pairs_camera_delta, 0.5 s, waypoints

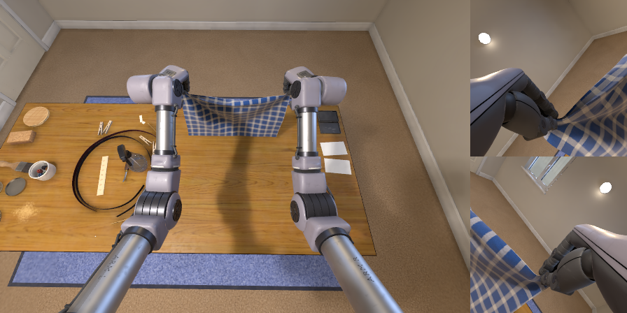R 195 -246 722, 0 11 99, -37 -92 10, 0, tips 12 40 124, 21 50 126, 5 51 125, -11 47 122, -28 49 109. L -186 -250 722, 0 11 99, -38 92 -10, 0, tips 13 -39 124, 21 -51 126, 5 -51 126, -11 -47 122, -28 -48 109. Base. Head 0 66. Camera 910, 0 -41 -91

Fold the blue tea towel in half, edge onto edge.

R: position x=+4 y=+42 z=+19 rotation rx=+0.0 ry=-0.1 rz=-1.4 thumb thumb_x=+8 thumb_y=+39 thumb_z=-22 index index_x=-2 index_y=-23 index_z=-12 middle middle_x=+0 middle_y=-12 middle_z=-6 ring ring_x=+0 ring_y=+0 ring_z=+0 little little_x=+0 little_y=+1 little_z=+0 | L: position x=-4 y=+45 z=+26 rotation rx=+0.1 ry=-0.1 rz=+1.1 thumb thumb_x=+8 thumb_y=-38 thumb_z=-21 index index_x=-2 index_y=+24 index_z=-12 middle middle_x=+0 middle_y=+13 middle_z=-7 ring ring_x=+0 ring_y=+0 ring_z=+0 little little_x=+0 little_y=+0 little_z=+0
